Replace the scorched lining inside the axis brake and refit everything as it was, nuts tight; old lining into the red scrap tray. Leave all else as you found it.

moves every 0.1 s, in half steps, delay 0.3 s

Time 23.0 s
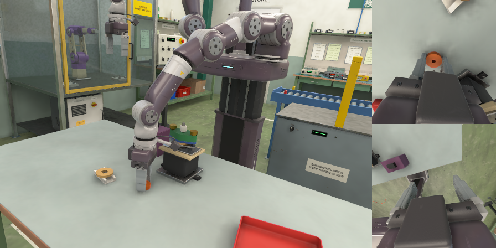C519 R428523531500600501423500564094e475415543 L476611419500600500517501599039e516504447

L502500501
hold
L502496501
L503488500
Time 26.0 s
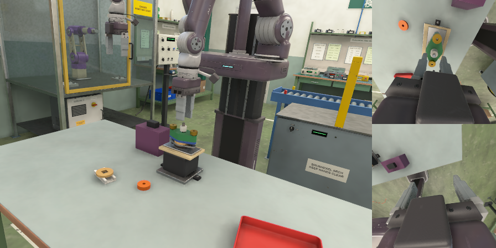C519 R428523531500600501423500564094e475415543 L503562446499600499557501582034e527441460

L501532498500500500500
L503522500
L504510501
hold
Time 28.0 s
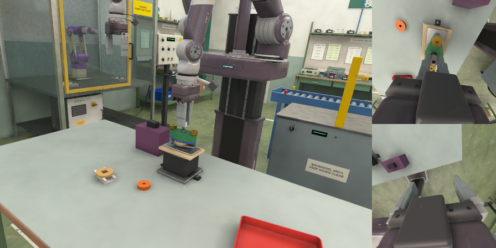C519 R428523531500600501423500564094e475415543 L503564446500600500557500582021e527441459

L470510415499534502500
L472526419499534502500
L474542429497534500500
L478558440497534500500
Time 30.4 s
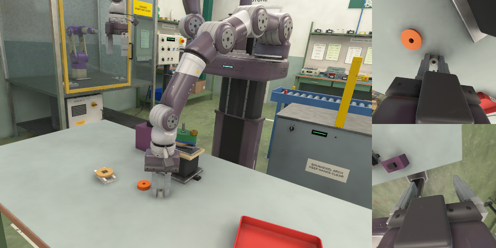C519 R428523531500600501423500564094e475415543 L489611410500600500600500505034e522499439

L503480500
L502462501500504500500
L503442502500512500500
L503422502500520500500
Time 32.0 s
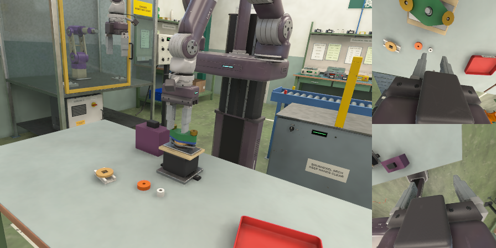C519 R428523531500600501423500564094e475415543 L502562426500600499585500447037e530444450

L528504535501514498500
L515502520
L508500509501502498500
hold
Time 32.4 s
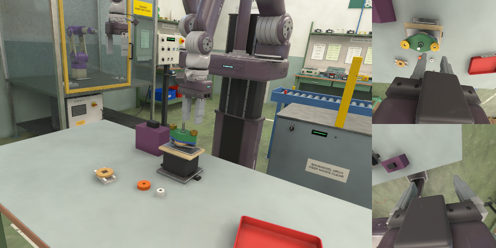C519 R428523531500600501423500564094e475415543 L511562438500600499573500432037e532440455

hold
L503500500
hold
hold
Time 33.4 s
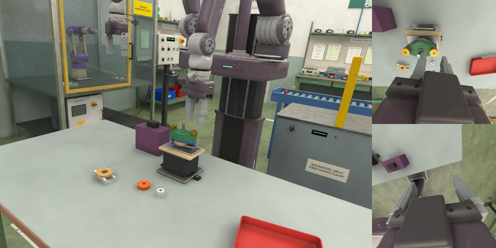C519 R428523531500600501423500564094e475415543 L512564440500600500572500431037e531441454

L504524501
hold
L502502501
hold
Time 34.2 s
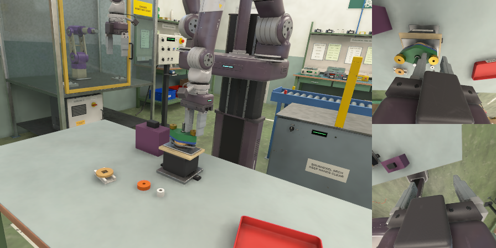C519 R428523531500600501423500564094e475415543 L512572440500600500572500431034e528448452

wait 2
L503498500500488500500
L503498500500472500500
L503498500502438501500
L503498500502406501500
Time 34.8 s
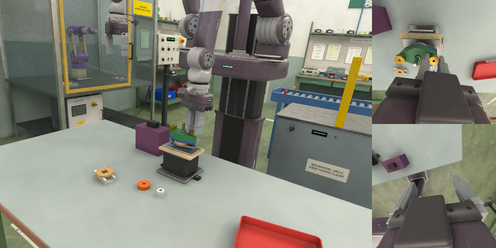C519 R428523531500600501423500564094e475415543 L512572440500600500574500433023e528448452

L503498500502390501500
L503498500500390503500
L503498500500388503500
L503498500500388503500
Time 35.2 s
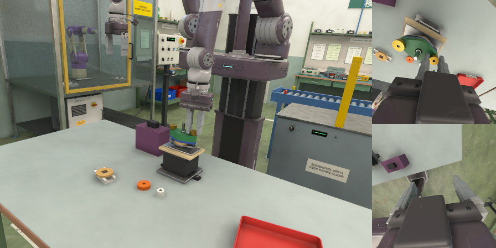C519 R428523531500600501423500564094e475415543 L512572440500600500599500488023e528448452

L503498500500390503500
L503498500500390503500
L503498500500390503500
L503498500499388502500
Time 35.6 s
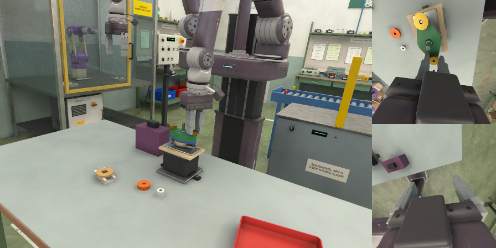C519 R428523531500600501423500564094e475415543 L512572440500600500575500566023e528448452

L503498500500390500500
L503498500502390501500
L503498500502390501500
L503498500502390501500
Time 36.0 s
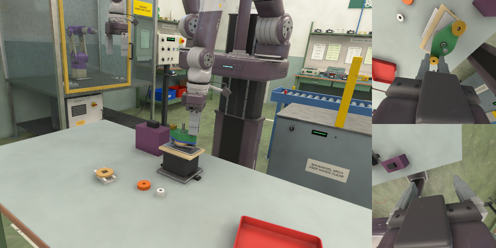C519 R428523531500600501423500564094e475415543 L512572440500600500501500600023e528448452

L503498500502390501500
L503498500500388503500
L503498500500388503500
L503498500500390503500
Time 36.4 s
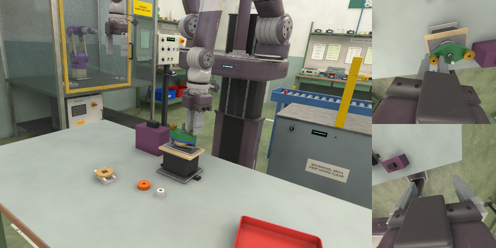C519 R428523531500600501423500564094e475415543 L512572440500600500427500568023e528448452

L503498500500390503500
L503500500500390503500
L503500500500390503500
L503500500500388503500
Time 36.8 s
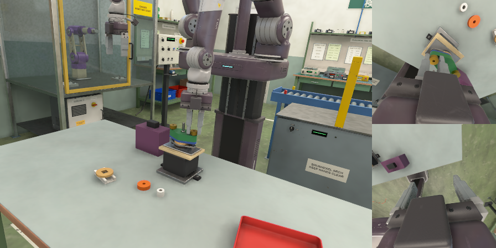C519 R428523531500600501423500564094e475415543 L512572440501600500400501491023e528448452

L503500500500388503500
L503500500500390503500
L503500500499390502500
L503500500499390502500
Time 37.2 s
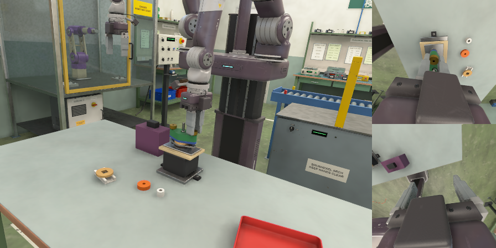C519 R428523531500600501423500564094e475415543 L512572440501600501440501420023e528448452

L503500500499390502500
L503500500499396502500
L503500500499436502500
L503500500500478500500
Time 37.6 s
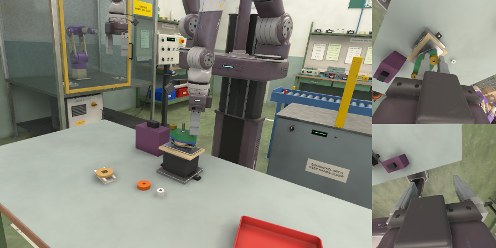C519 R428523531500600501423500564094e475415543 L512572440500600500519500402023e528448452

L503500500500496500500
hold
L503500500500500500510
L503500500500502500508
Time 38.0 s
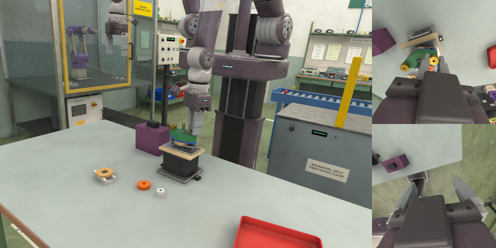C519 R428523531500600501423500564094e475415543 L512572440500600500546500411023e528448452

L503500500500512500500
L503498500500550500500
L502498501500588500500
L502498501499606502500
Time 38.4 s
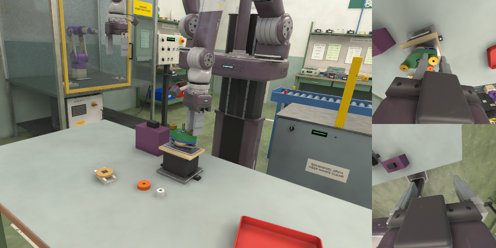C519 R428523531500600501423500564094e475415543 L512572440500600500543500410031e528448452

L502498501499610502500
L503498500498610499500
L503498500498610499500
L502498501500610500500
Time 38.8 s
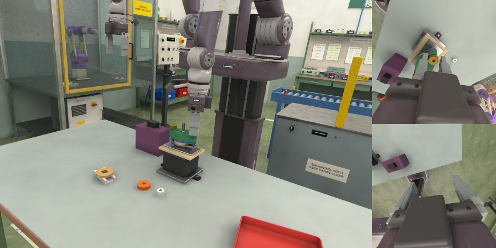C519 R428523531500600501423500564094e475415543 L512572440499600500470500404031e529448452

Re500502500 L502500501500610500500e494498495
L503500500498610499500
L504498501498610499500
L502498501500610500500
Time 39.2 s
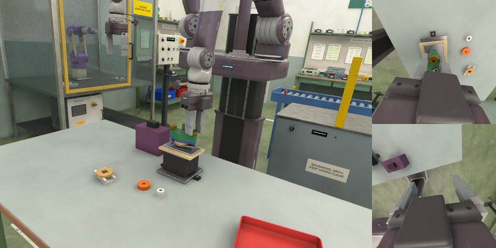C519 R428523531500600501423500564094e475415543 L512572440500600500410500457031e528448452

L502498501500610500500
L503498500500612500500
L503498500498610499500
L503500500498610499500
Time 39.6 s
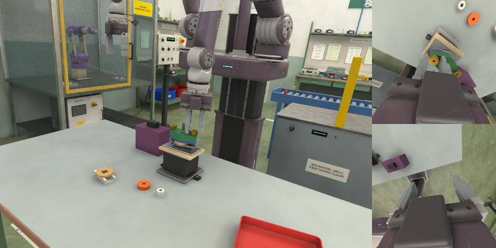C519 R428523531500600501423500564094e475415543 L512572440500600500407500538031e528447452

L502500501500608500500
L502498501500610500500
L503498500498610499500
L503498500498610499500
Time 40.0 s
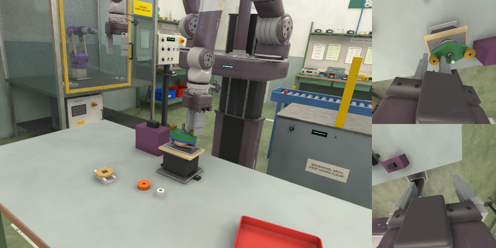C519 R428523531500600501423500564094e475415543 L512572440500600500466500594031e528448451

L502498501500608500500
L502500501500610500500
L503500500499610502500
L503498500499610502500
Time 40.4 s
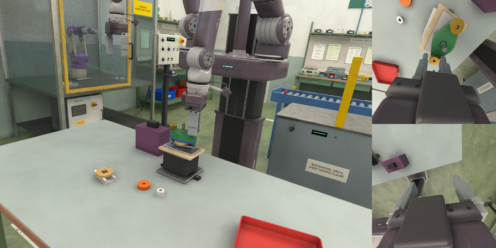C519 R428523531500600501423500564094e475415543 L512572440500600500546500589031e528447452

L504498501498608499500
L504498501498610499500
L502498501500612500500
L502500501500610500500
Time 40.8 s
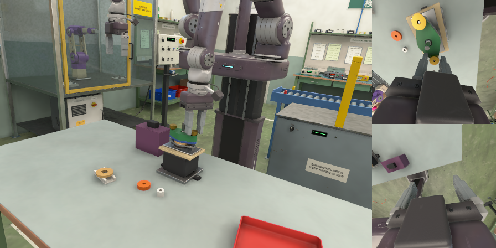C519 R428523531500600501423500564094e475415543 L512572440500600500597500526031e528448452

L503500500497604500500
L503498500499574502500
L503498502500542500482
L502498501500516500500
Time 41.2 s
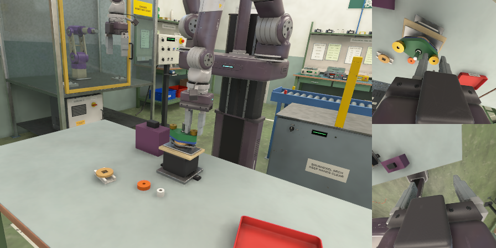C519 R428523531500600501423500564094e475415543 L512572440500600500585500447031e528448452

L503498500500500500500
L503498500500488500500
L503498500500474500500
L503498500500440500500
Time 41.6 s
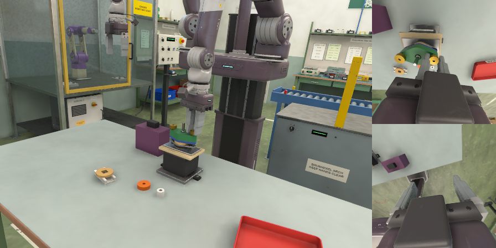C519 R428523531500600501423500564094e475415543 L512572440500600500573500432023e528448452

L503498500502408501500
L503498500502394501500
L503498500502390501500
L503500500502388501500
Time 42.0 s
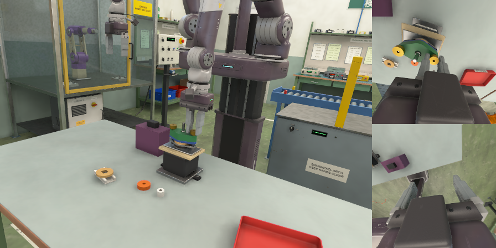C519 R428523531500600501423500564094e475415543 L512572440500600500595500469023e528448452

L503500500502390501500
L503500500500390503500
L503500500500388503500
L503500500500388503500
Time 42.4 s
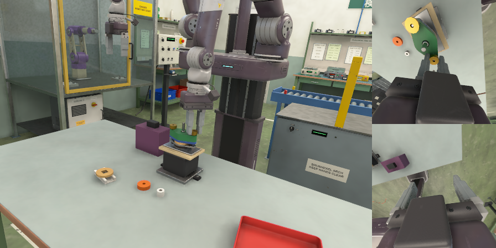C519 R428523531500600501423500564094e475415543 L512572440501600500587500549023e528448452

L503500500500390503500
L503500500500390503500
L501500498499388502500
L501500498500388500500
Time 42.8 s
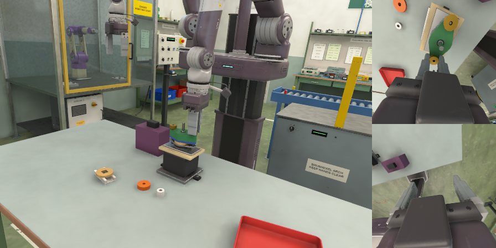C519 R428523531500600501423500564094e475415543 L512572440500600500522500598023e528448452

L501500498502390501500
L501500498500390503500
L501500498500390503500
L501500498502388501500
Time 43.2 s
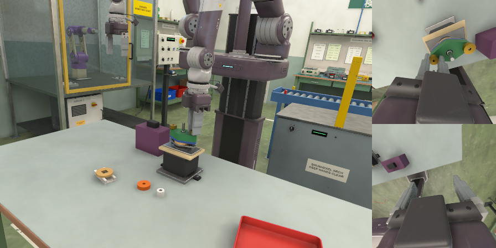C519 R428523531500600501423500564094e475415543 L512572440500600500442500582023e528448452

L501500498502388501500
L501500498500390503500
L501500498500390503500
L501500498500390503500
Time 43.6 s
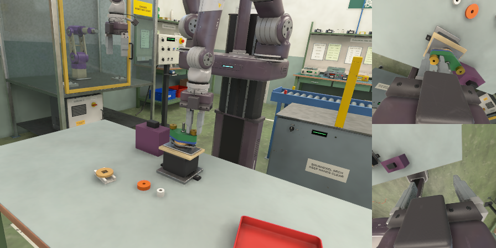C519 R428523531500600501423500564094e475415543 L512572440501600500401501511023e528448452

L503500500500392503500
L504500498500390503500
L504500498499388502500
L504500498499390502500
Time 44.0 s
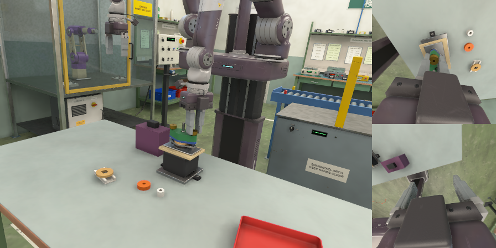C519 R428523531500600501423500564094e475415543 L512572440500600500424501435023e528447452

L503500500499390502500
L503500500499390502500
L503500500499398502500
L503500500500436500500
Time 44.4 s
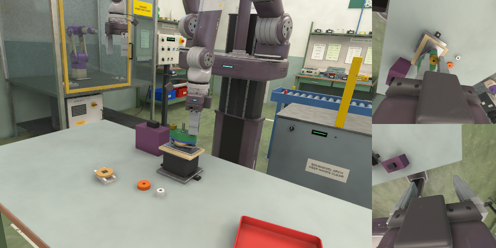C519 R428523531500600501423500564094e475415543 L512572440500600500499500400023e528447451

hold
hold
L503500500500502500510
L503500500499512502508
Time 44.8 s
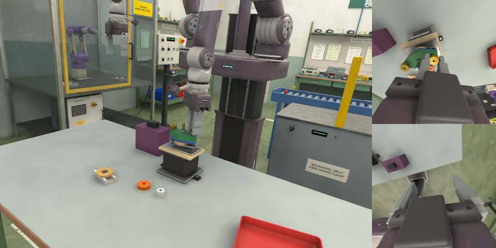C519 R428523531500600501423500564094e475415543 L512572440500600500546500411023e528447452

L503500500499550502500
L503498500498588499500
L503498500498606499500
L502500501500610500500
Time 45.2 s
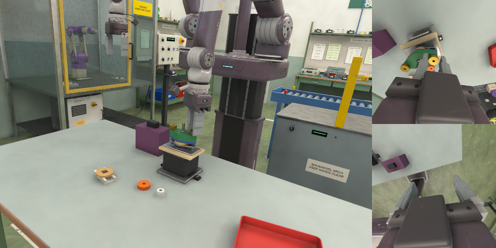C519 R428523531500600501423500564094e475415543 L512572440499600500531500405031e528447452

L502500501500612500500
L503498500500610500500
L503498500498610499500
L503498502498610499500
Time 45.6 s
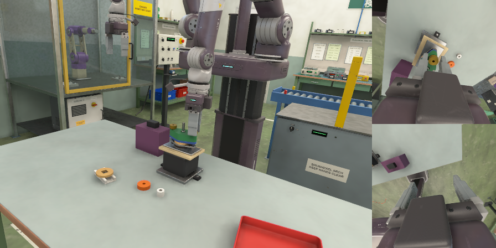C519 R428523531500600501423500564094e475415543 L512572440500600500452500412031e528448452

L503498502500610500500
L503500500500608500500
L503500500500610500500
L502498501498612499500
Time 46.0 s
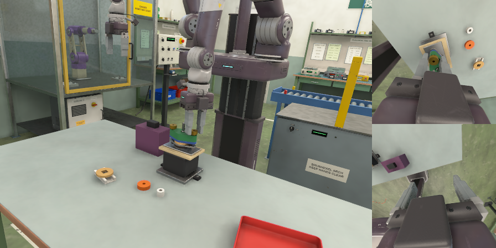C519 R428523531500600501423500564094e475415543 L512572440500600500403500477031e528447452

L502498501498612499500
L502500501500610500500
L503500500500610500500
L503498500498610499500
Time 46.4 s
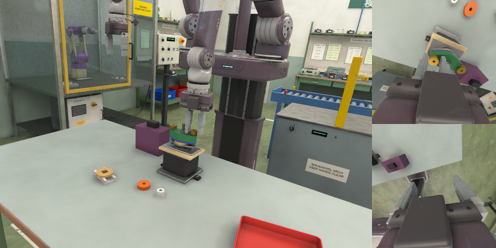C519 R428523531500600501423500564094e475415543 L512572440500600500417500556031e528447452

L504498501498610499500
L503498502500610500500
L502498501500610500500
L503498500498610499500
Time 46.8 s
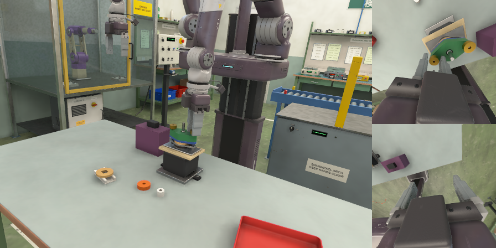C519 R428523531500600501423500564094e475415543 L512572440500600500486500599031e528448452

L503500500497612500500
L503500500500610500500
L503498500500608500500
L502498501500610500500
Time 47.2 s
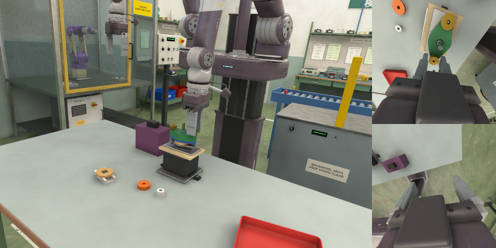C519 R428523531500600501423500564094e475415543 L512572440500600500564500576031e528448452

L502498501498610499500
L503498500497610500500
L503498500499608502500
L502498501500604500500
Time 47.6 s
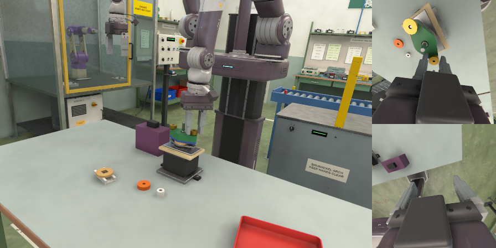C519 R428523531500600501423500564094e475415543 L512572440500600500600500504031e528448452

L502500501500576500500
L503500500500542500482
L503498500
L502496501500500500500
